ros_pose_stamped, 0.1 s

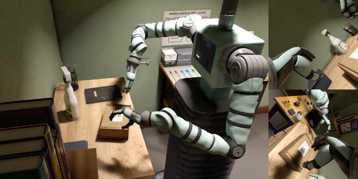R 418 -48 177, 33 -8 -94, 23 97 0, 50, tips 13 8 105, 18 71 105, 3 71 105. L 486 177 157, 62 -27 -74, -68 29 -67, 50, tips 13 -8 105, 18 -71 106, 3 -71 105. Base. Camera 549 881 773, -15 -83 -54, -99 17 1
right_pose: {position: {x: 0.4183, y: -0.0481, z: 0.1768}, orientation: {x: 0.116, y: 0.978, z: -0.020, w: 0.171}}
right_gripper: {position: 0.0502}
right_thumb: {thumb_x: 0.0131, thumb_y: 0.0079, thumb_z: 0.1049}
right_index: {index_x: 0.0179, index_y: 0.0707, index_z: 0.1053}
right_middle: {middle_x: 0.0035, middle_y: 0.0707, middle_z: 0.1055}
left_pose: {position: {x: 0.4859, y: 0.1772, z: 0.1567}, orientation: {x: -0.511, y: 0.780, z: -0.304, w: 0.196}}
left_gripper: {position: 0.0501}
left_thumb: {thumb_x: 0.0128, thumb_y: -0.0081, thumb_z: 0.1047}
left_index: {index_x: 0.0181, index_y: -0.0708, index_z: 0.1056}
left_middle: {middle_x: 0.0033, middle_y: -0.0708, middle_z: 0.1053}
base: {forward: 0.0000, left: 0.0000, turn_left: 0.000}

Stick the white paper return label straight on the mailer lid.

finished: true
